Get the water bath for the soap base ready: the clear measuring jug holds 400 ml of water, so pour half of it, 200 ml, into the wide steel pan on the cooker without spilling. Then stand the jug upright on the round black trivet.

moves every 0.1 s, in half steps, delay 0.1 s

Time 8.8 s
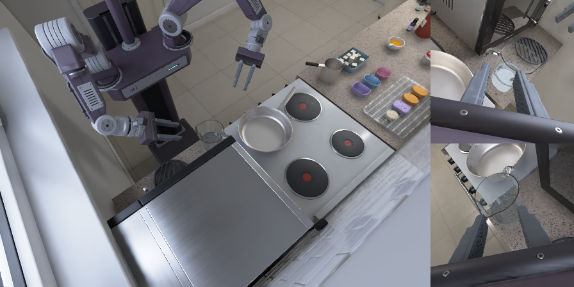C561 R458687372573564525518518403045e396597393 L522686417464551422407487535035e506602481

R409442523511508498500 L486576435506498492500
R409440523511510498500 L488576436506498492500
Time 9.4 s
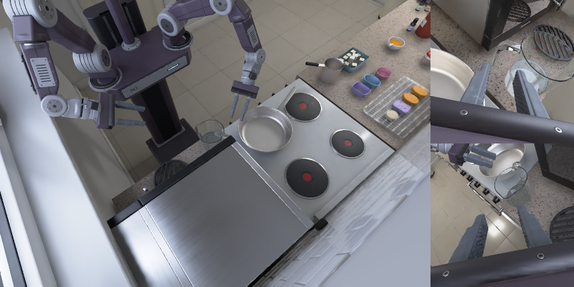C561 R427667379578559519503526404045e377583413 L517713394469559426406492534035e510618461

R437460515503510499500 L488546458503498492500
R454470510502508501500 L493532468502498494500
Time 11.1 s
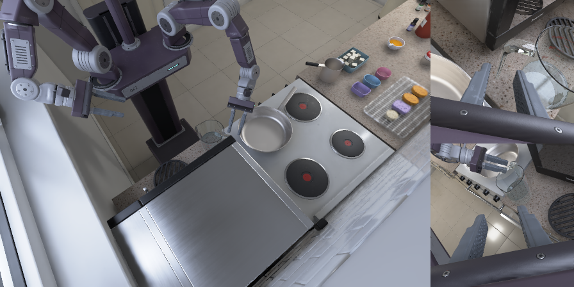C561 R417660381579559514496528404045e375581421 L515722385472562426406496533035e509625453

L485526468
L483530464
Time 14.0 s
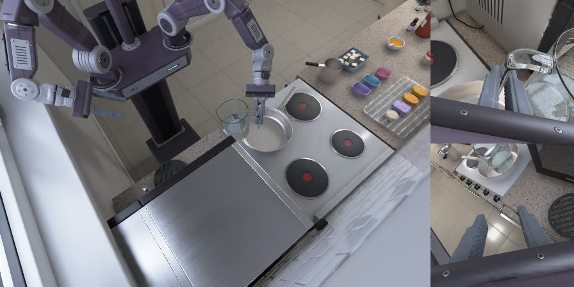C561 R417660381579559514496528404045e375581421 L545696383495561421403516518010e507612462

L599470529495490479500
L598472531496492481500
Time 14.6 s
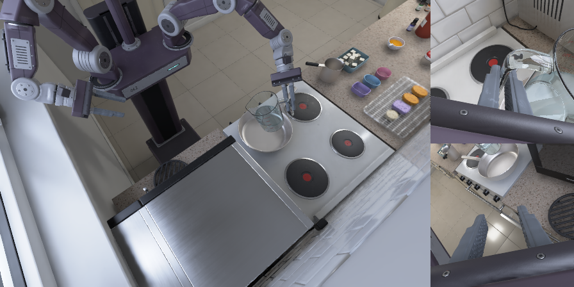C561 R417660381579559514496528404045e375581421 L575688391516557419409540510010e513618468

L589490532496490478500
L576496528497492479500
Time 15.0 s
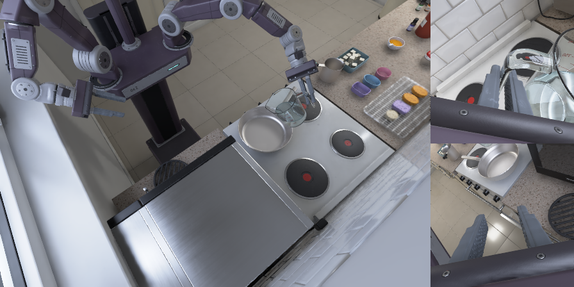C561 R417660381579559514496528404045e375581421 L596687398532551420418558504010e519628471

L519502511499496494500
hold
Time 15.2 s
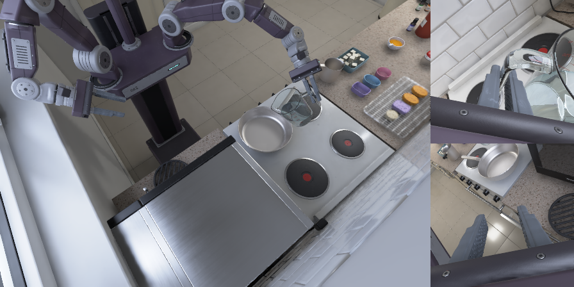C561 R417660381579559514496528404045e375581421 L600688399534549420420560503010e520629472

hold
hold
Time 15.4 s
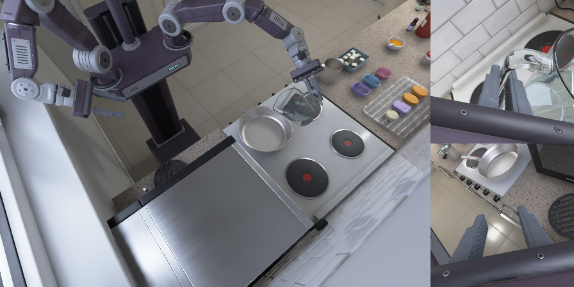C561 R417660381579559514496528404045e375581421 L601688399536549420421561502010e520630472

hold
hold
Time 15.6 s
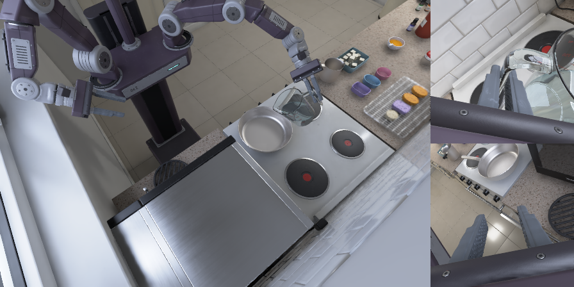C561 R417660381579559514496528404045e375581421 L601688399536549420421561502010e520630472

L493494500
hold
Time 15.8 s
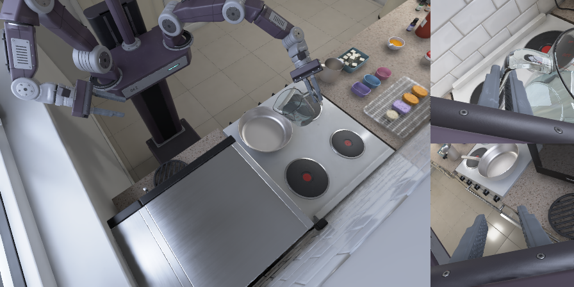C561 R417660381579559514496528404045e375581421 L601688399536549420421561502010e520630472

L493494500
hold
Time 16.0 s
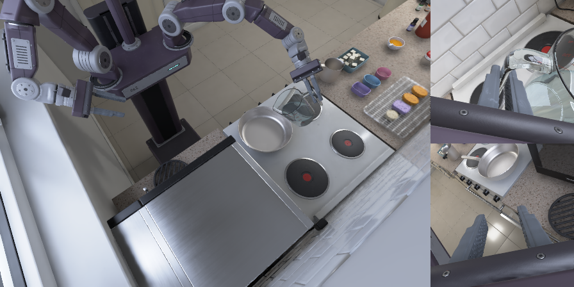C561 R417660381579559514496528404045e375581421 L601688399536549420421561502010e520630472

hold
L492498502498500496500
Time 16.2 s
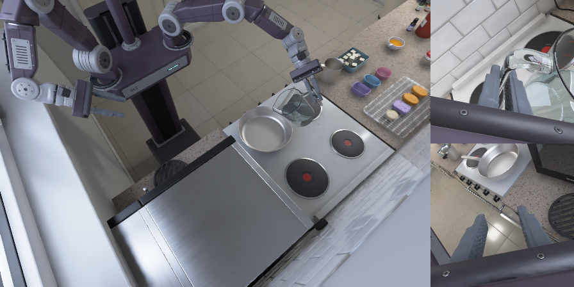C561 R417660381579559514496528404045e375581421 L600688399536549420421561502010e520630472

L486500503498500489500
L479502503497502479500
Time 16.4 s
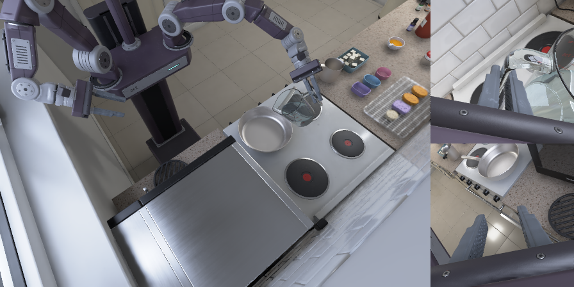C561 R417660381579559514496528404045e375581421 L600688399537548420422563502010e520629472

L476500503498502474500
L475500505500500476500
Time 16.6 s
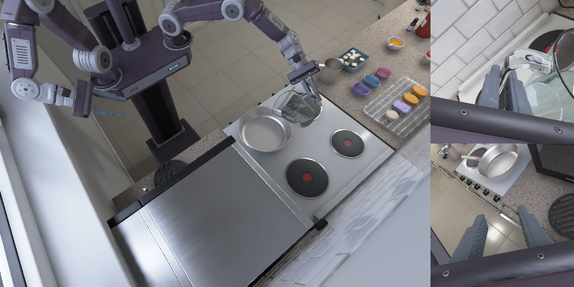C561 R417660381579559514496528404045e375581421 L599689399540544420428569501010e519627471

L476498503501502481500
L476496503501502484500
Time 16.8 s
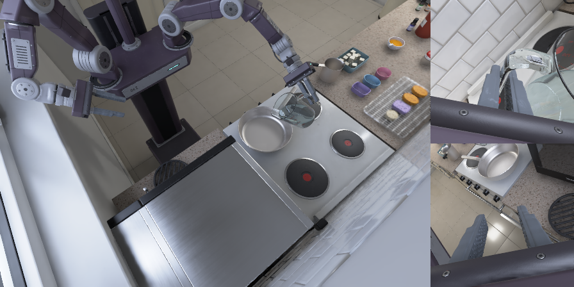C561 R417660381579559514496528404045e375581421 L596690399546538420437577501010e517624471

L479492503500502483500
L482492502499500484500
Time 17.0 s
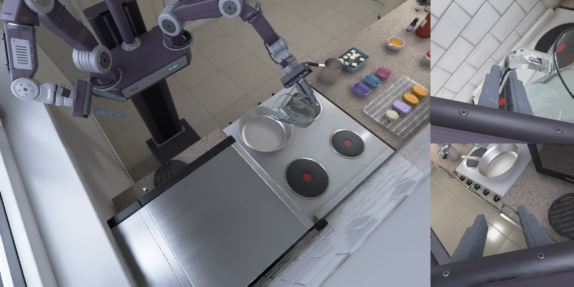C561 R417660381579559514496528404045e375581421 L595690399547536420441580502010e517623470

L483492500498500489500
L484492501500502493500
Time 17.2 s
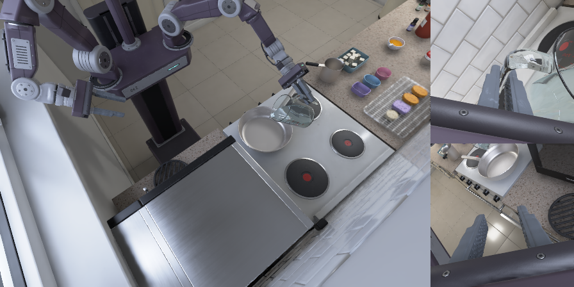C561 R417660381579559514496528404045e375581421 L593689399550532420447585501010e516622470

L489492502499502494500
L491492503499500494500
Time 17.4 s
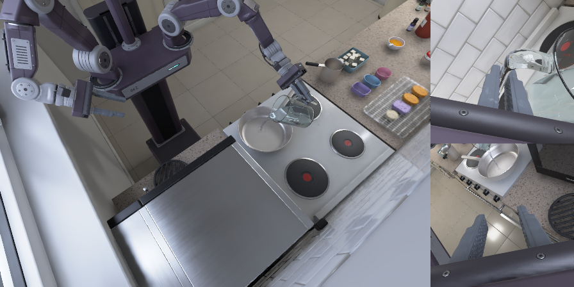C561 R417660381579559514496528404045e375581421 L592689399551531419450587502010e516622470

L489494502500500493500
L489490502500500493500
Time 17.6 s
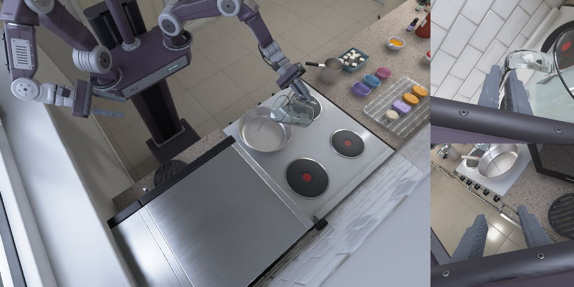C561 R417660381579559514496528404045e375581421 L592689399551530419451587501010e516621470

L489492502499500494500
L489490502499500494500
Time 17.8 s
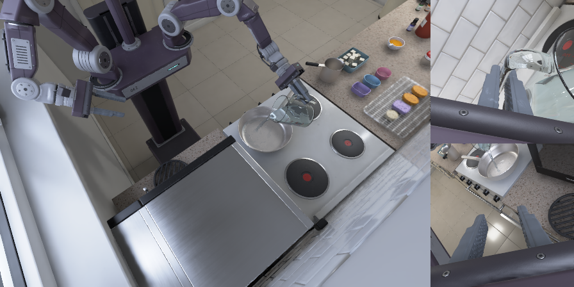C561 R417660381579559514496528404045e375581421 L591688399552528420454589502010e516621470

L489492502499500494500
L490490500499500494500
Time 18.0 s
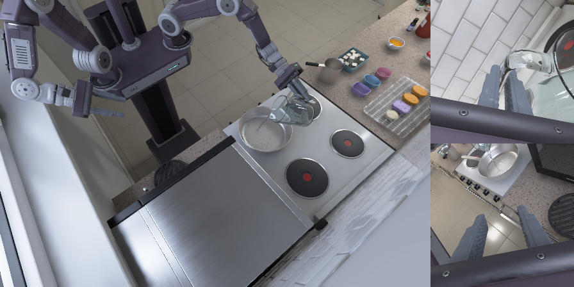C561 R417660381579559514496528404045e375581421 L590688400553527420456590501010e515620469

L490492500499500494500
hold
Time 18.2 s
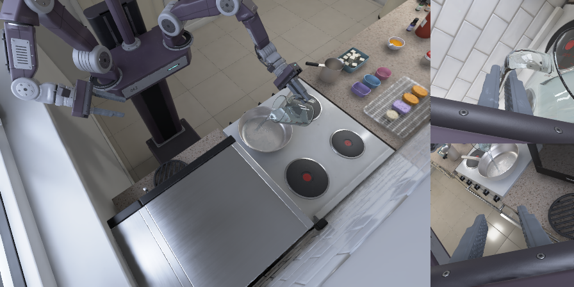C561 R417660381579559514496528404045e375581421 L589687399554525420459591501010e515620469

hold
L497494501
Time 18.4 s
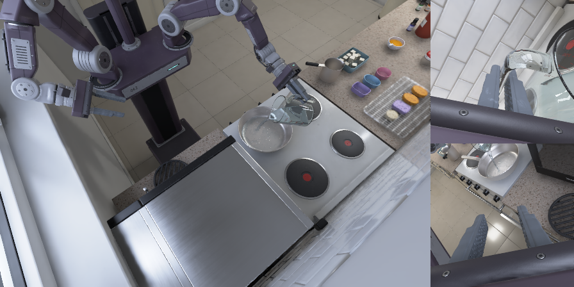C561 R417660381579559514496528404045e375581421 L589687399554525420460592501010e515620469

hold
hold
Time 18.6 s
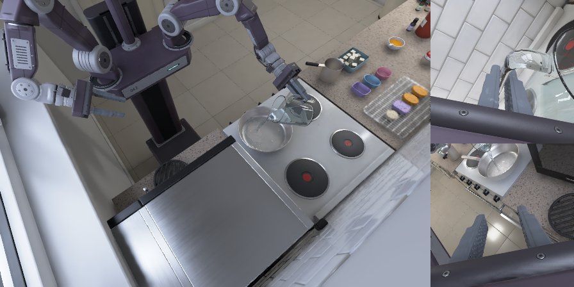C561 R417660381579559514496528404045e375581421 L589687399554525420460592501010e515620469

L496496502498500499500
hold
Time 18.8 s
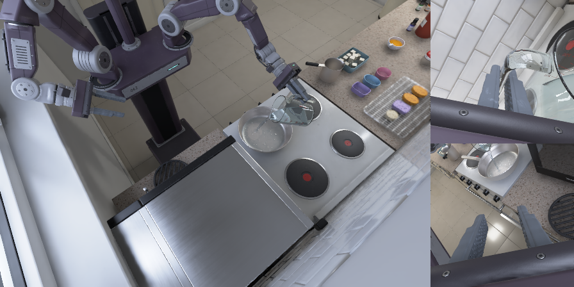C561 R417660381579559514496528404045e375581421 L589687399554525420460592501010e515620469

hold
hold
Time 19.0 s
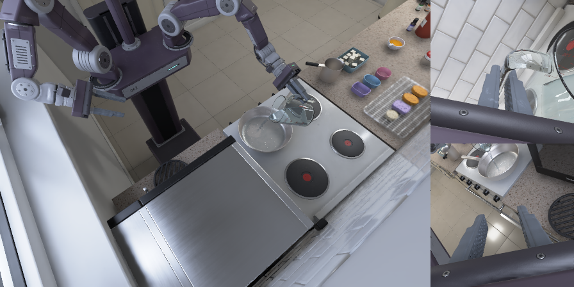C561 R417660381579559514496528404045e375581421 L589687399554524419460592501010e515620469

hold
hold
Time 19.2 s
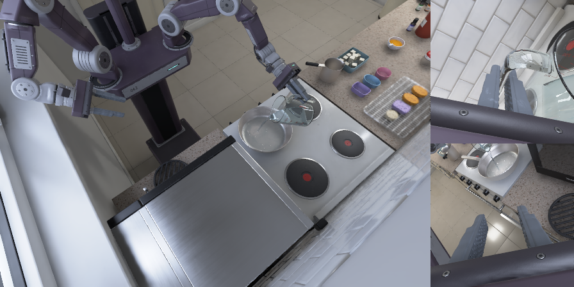C561 R417660381579559514496528404045e375581421 L589687399554524419460592501010e515620469

hold
hold
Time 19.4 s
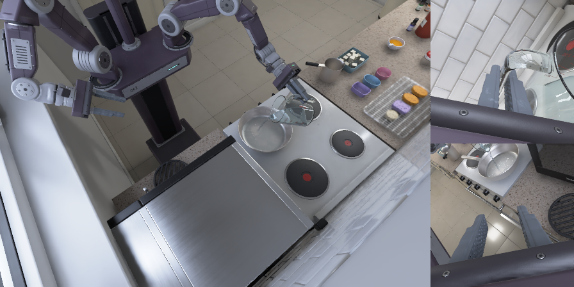C561 R417660381579559514496528404045e375581421 L589687399554524419460592501010e515620469

hold
hold
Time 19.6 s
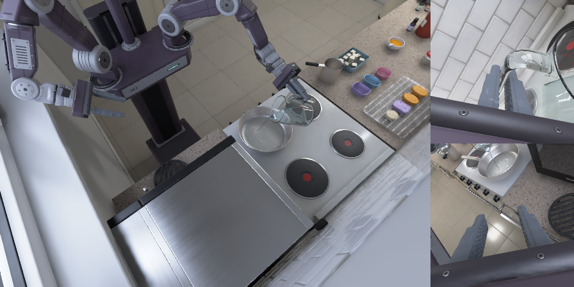C561 R417660381579559514496528404045e375581421 L589687399554524419460592501010e515620469

L499496502
L504500501501500506500
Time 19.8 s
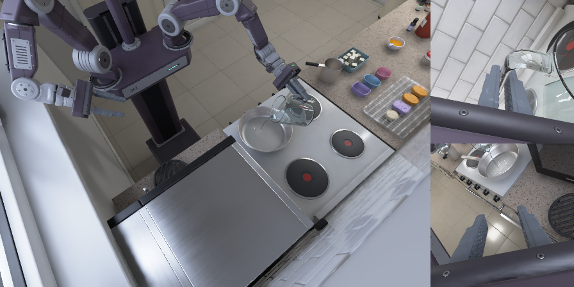C561 R417660381579559514496528404045e375581421 L589687399554524419460592501010e515620469

L509504501501500513500
L519508501500500522500
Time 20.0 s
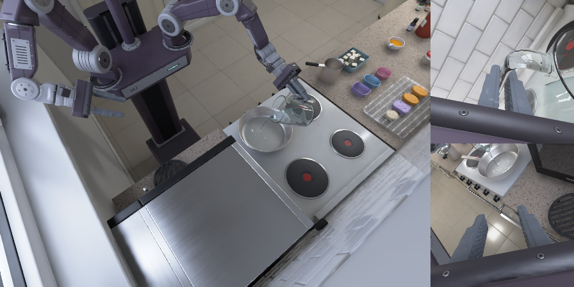C561 R417660381579559514496528404045e375581421 L589687399554525419459591501010e515620469

L527508499500500529500
L530506501501500534500
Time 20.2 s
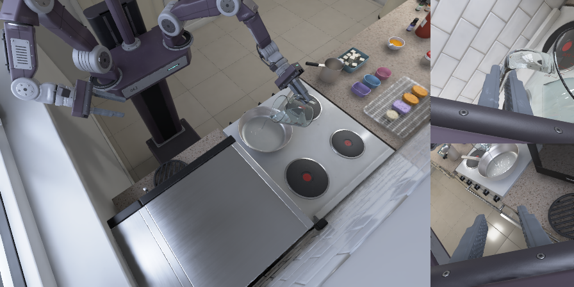C561 R417660381579559514496528404045e375581421 L592689399550531419448586502010e516622470

L528498502501498534500
L523494501499498533500
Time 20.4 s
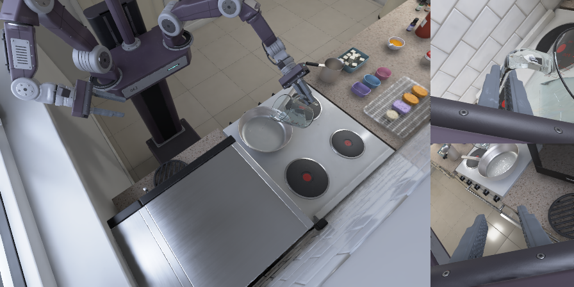C561 R417660381579559514496528404045e375581421 L595690399546537419440580502010e517623471

L521492502499498530500
L513494502499498523500
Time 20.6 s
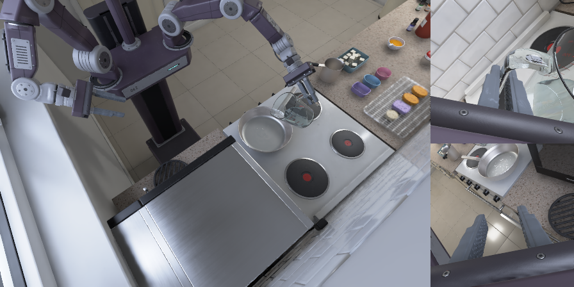C561 R417660381579559514496528404045e375581421 L598689399540544419428569503010e519628472

L508494503500498514500
L502494501500498507500
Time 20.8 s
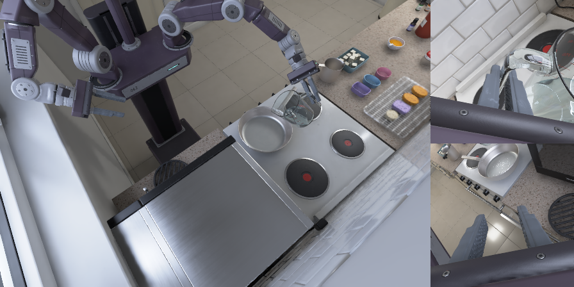C561 R417660381579559514496528404045e375581421 L599689399537547420424564502010e520629472

hold
hold
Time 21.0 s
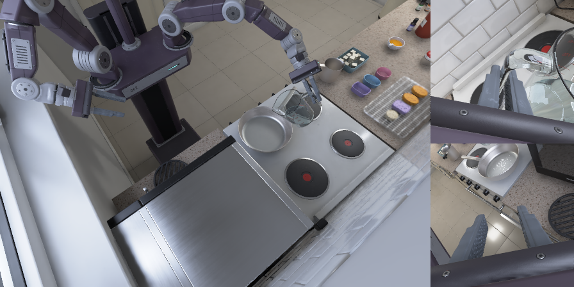C561 R417660381579559514496528404045e375581421 L600689399536548420422562502010e520630472

hold
hold
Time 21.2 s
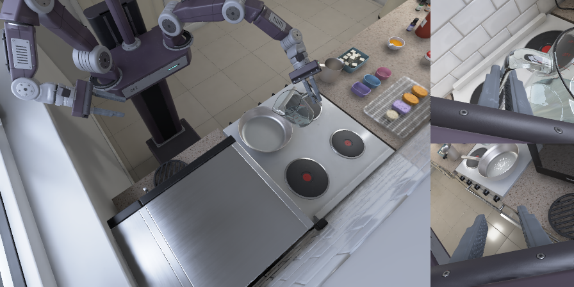C561 R417660381579559514496528404045e375581421 L600689399536548420422562502010e520630472

hold
hold
